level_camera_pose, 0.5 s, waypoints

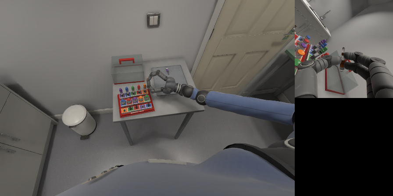R 1 664 564, -95 -12 28, 26 -79 55, 5, tips 0 -18 159, 15 9 160, -15 11 160. Base. Head -8 57. Camera 1677, 0 84 54, 100 0 0
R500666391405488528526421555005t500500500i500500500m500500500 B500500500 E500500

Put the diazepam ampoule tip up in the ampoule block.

R489665379431472567571454554000t500503498i500498499m500497498 E500499
